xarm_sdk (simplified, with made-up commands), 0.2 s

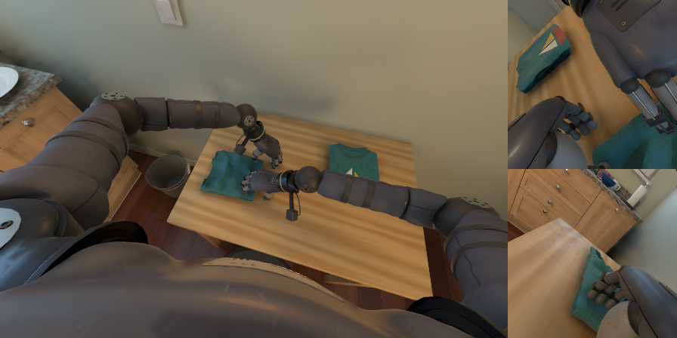R 358 66 810, 1 22 -97, 5 97 22, 54, tips 15 8 124, 21 77 125, 4 77 125, -13 77 122, -28 80 109. L 492 59 810, 1 16 -99, 5 99 16, 47, tips 15 -16 124, 21 -78 125, 4 -77 125, -13 -77 122, -27 -79 109. Camera 115 14 1431, 48 11 -87, 22 -98 0
right.set_servo_cartesian([357.8, 66.4, 809.9, 167.0, -0.2, 177.1])
right.set_gripper_position(480)
right.move_thumb(14.7, 8.0, 124.4)
right.move_index(20.9, 77.3, 125.0)
right.move_middle(3.8, 77.1, 125.0)
right.move_ring(-12.6, 77.3, 121.6)
right.move_little(-27.7, 79.5, 109.1)
left.set_servo_cartesian([491.7, 58.7, 809.7, 171.1, 0.0, 177.1])
left.set_gripper_position(412)
left.move_thumb(15.4, -16.2, 124.0)
left.move_index(20.9, -78.2, 125.1)
left.move_middle(4.3, -77.3, 125.1)
left.move_ring(-12.7, -77.4, 122.0)
left.move_little(-27.2, -79.1, 108.9)

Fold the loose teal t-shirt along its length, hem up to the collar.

right.set_servo_cartesian([357.9, 65.9, 819.6, 169.1, -0.1, 177.1])
right.set_gripper_position(403)
right.move_thumb(14.7, 17.0, 124.4)
right.move_index(20.9, 77.2, 125.0)
right.move_middle(3.8, 76.6, 124.7)
right.move_ring(-12.6, 77.9, 121.1)
right.move_little(-27.6, 79.7, 109.1)
left.set_servo_cartesian([492.1, 57.1, 818.5, 173.1, 0.0, 177.1])
left.set_gripper_position(403)
left.move_thumb(15.2, -16.4, 124.0)
left.move_index(20.9, -76.6, 125.0)
left.move_middle(4.2, -77.2, 125.1)
left.move_ring(-12.6, -77.5, 121.9)
left.move_little(-27.1, -79.1, 108.9)
